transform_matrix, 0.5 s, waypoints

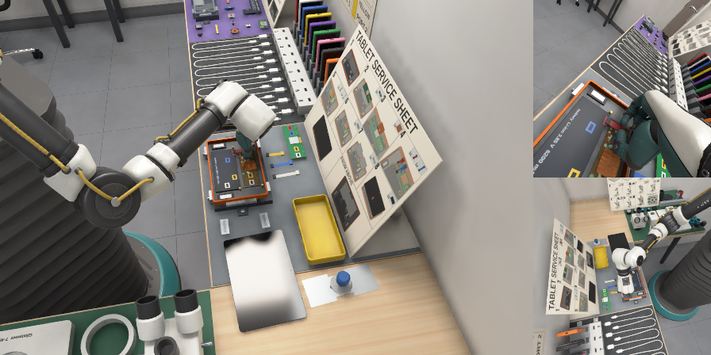R 445 -330 785, 0 0 -100, 63 77 0, 1, tips 17 34 107, 18 57 108, 6 44 65, -10 41 58, -21 41 53. Base. Camera -60 -851 1541, 48 43 -77, 65 -76 -2
matrix: -0.774 0.633 0.003 0.445 0.633 0.774 -0.005 -0.330 -0.005 -0.002 -1.000 0.785; gripper: 0.001; thumb: 0.017 0.034 0.107; index: 0.018 0.057 0.108; middle: 0.006 0.044 0.065; ring: -0.010 0.041 0.058; little: -0.021 0.041 0.053
base: 0.000 0.000 0.000

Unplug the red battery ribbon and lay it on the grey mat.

matrix: -0.774 0.633 0.003 0.445 0.633 0.774 -0.004 -0.330 -0.005 -0.001 -1.000 0.800; gripper: 0.000; thumb: 0.018 0.043 0.103; index: 0.020 0.050 0.104; middle: 0.006 0.045 0.063; ring: -0.011 0.043 0.056; little: -0.021 0.042 0.051
